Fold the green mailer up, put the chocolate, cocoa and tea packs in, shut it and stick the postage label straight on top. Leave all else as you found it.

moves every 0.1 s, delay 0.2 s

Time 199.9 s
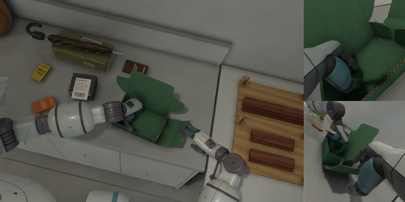C565 R575810348470588536445453569068t521519653i530616655m506598654e556792218 L508827383500600499439500421025t524466653i529421654m506419654e379775336

Rt500502500i500497499
Rt500503500i500492500m500496500
Ri500490500
Rt500502500i500489500
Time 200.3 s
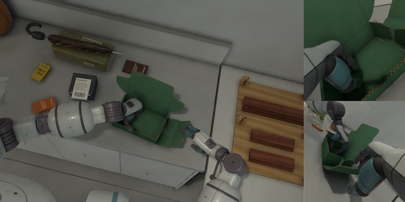C565 R575810348470588536445453569060t521522653i530610654m506594654e556791218 L508827383500600499439500421025t524466653i529421654m506419654e379775336

Rt500501500i500489500
Rt500502500i500498500m500499500
Rt501515497i500492499m500494499
Rt500499500i500499500m499500500
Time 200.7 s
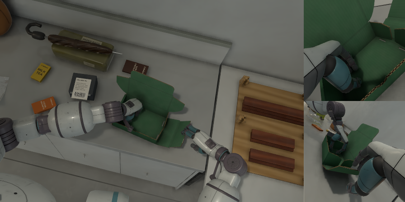C565 R575810348470588536445453569051t522523653i529597655m506593654e556791218 L508827383500600499439500421025t524466653i529421654m506419654e379775336

Rt500498500m500501500
R498502503t499491502i500500501m500504501
R488502510500500501500
R476502518501500501500t500498500
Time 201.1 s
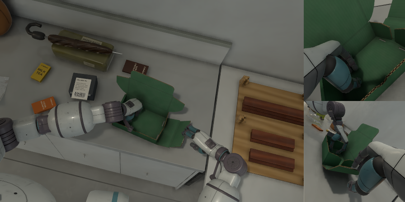C565 R575810348470588536445453569047t522526653i529595655m506591654e555792218 L508827383500600499439500421025t524466653i529421654m506419654e379775336

R469503523502500501500m500503501
R469503522502500501500m500501500
R474505517501497502500
R479508513501494502500
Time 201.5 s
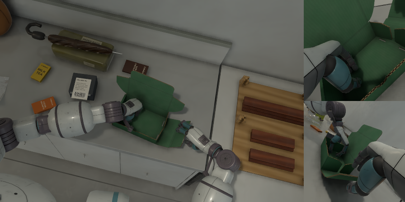C565 R564810354469587538445451568050t521523653i529594655m506594655e551795221 L508827383500600499439500421025t524466653i529421654m506419654e379775336

R483511511501493501500
R482511511501492501500e497504514
R478506513501488502500e502502521
R475501515501485502500i500497499m500498500e509499526
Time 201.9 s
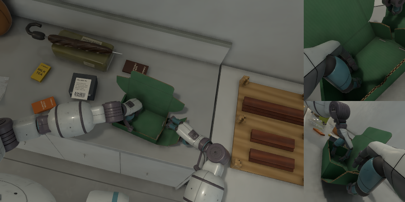C565 R555813359465586537441449562050t521523653i529594655m506594654e550796226 L508827383500600499439500421025t524466653i529421654m506419654e379775336

R481501514499486499500t500502500m500499500e513497524
R487504510497488497500t501509499i500493499m500497499
R490504508497490497500t501516498i500491499m500496499
R490504508497491496500t502519497i500489498m500495499
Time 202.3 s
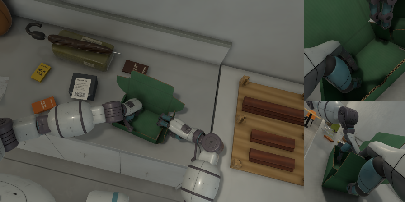C565 R545814363458586529430449549049t521523653i529591654m506592654e554796236 L508827384500600499439500421025t524466653i529421654m506419654e379775336

R493508507495493492500t501521495i500488497m500494498
R495513506493494488500t500515496i500493498m500497499
R497515505492495486500t499509498i500496500m500496500
R496517506492496486500t499507499m500497500
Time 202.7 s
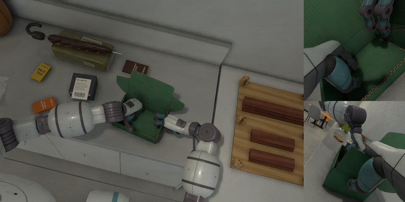C565 R542816365464591519419459543025t523537651i529578652m506586653e560792242 L508827383500600499439500421025t524466653i529421654m506419654e379775336

R497522506492498485500t501517496i500492498m500493499
R499525505492499486500t502523493i500489496m500493498
R500525502495499491500t502524492i500490496
R502524501499500498500t502526491i500491498m500493499
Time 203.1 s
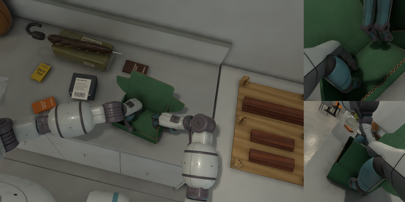C565 R542820366485599507411484542016t523540651i529572651m506581652e567787248 L508827383500600500439500421025t524465652i529421654m506418654e379775336

R501523501t502526491i500494499
R501523502
R500523502502499503500i500493498
R501523501502499504500 L499511503
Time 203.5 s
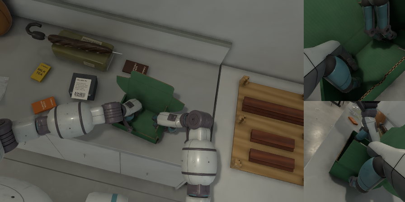C565 R543821365491600504410491543007t523543650i529567650m506573651e569786248 L508827383501600500439501421025t524464652i529420654m506417654e379775336

R501524501 L498492502
R501524501 L497469499501500501500
R500525502500499498500 L499449495505500497500t499506501i500495501m500495501e489489508
R497525503497500495500 L501447487509499493500t500514501i500486501m500486501e487493503
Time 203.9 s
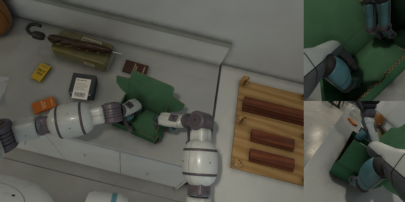C565 R544821365490599504410489543006t523544650i529567651m506572651e569787247 L507825382500600500439500421028t522466653i529418654m506417654e377775337

R494521503496500493500 L506464471512499491500t500520500i500481500m500481500
R494517503496500492500t503530489i500491497m500495499 L511482456513499490500t500517499i500484499m500485499
R496516502495500492500 L515495445514498489500t500514499e500530466
R500517500494501491500 L518499440514498489500t502511500e503532462
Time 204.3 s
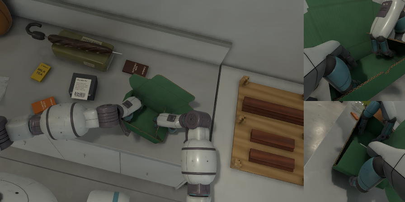C565 R544824365499600501409499542006t520544650i530566650m506574651e570786249 L509806374510598514441518422058t521480653i529402655m506401655e373777333

R503518500495503494500 L521503439515498489500t503511500e507533458
Rm500491497 L525506442514498489500t507513500e513533456
L533515461511497491500t509514500e523527464
L539522485508498494500t502501500e530518476
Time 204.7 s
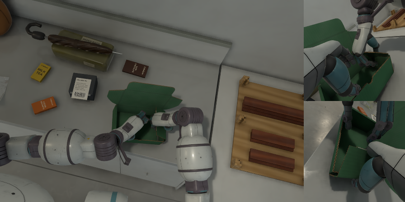C565 R542824365509600501408508538008t513541651i530564650m506575653e571784251 L517804352525591534446542427069t518486653i529396654m506397654e376790318

R503518500496504500500 L529518498t499495500e522508488
L515511498501501499500i502496500
L508506499t499496500i506495501
Li507495501
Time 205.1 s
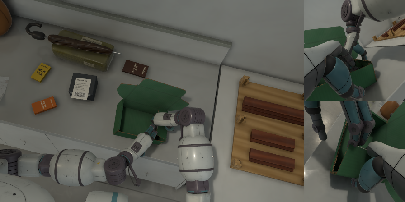C565 R544824365506600500408505540007t515542650i530563650m506575652e571784250 L528809346531584544453554430071t522490653i525401654m506397654e383795311

R497517501 L506505499i507495501
R498514501496502496500 L503504494i508495501
R499510501497502497500 L499502489i508496501
R500507501498502497500 L496500484i507498501
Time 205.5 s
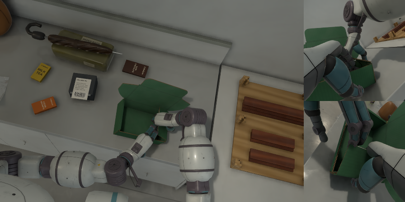C565 R544824365504600500408504540006t515542650i530563650m506575652e571784250 L527809346532583545454555430071t522488653i526397654m506397654e383795310

R500504502499501497500 L492497485499502503500t500497500i504500500m500502500e494499502
R500504502497502495500 L480489500496502506500t500494500i499504499m500505500e486491514
R499505502496502494500 L469479516493502508500t500491500i497509499m500508500e477483524
R498505502496502493500 L463475524491502508500t499489500i498511500m500510500e474478528
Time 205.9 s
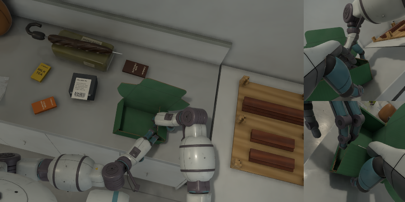C565 R544824366504600501408503539004t518543651i530563650m506573652e571784251 L524809340530585543452553430070t522486653i533394655m506398654e379795310

R497506501496501493500 L462476525490502508500t499490500i499511500m500510500e474477528
R497506500496501494500t505529489i499491496m500495498 L464477528489502508500t500498500i500505500m500505500e476475529
R498506500496501494500 L467478533490501508500t500499500i500505500m500504500e478473530
R498506501496501494500 L469480537490501509500t500498500i500504500e480471530
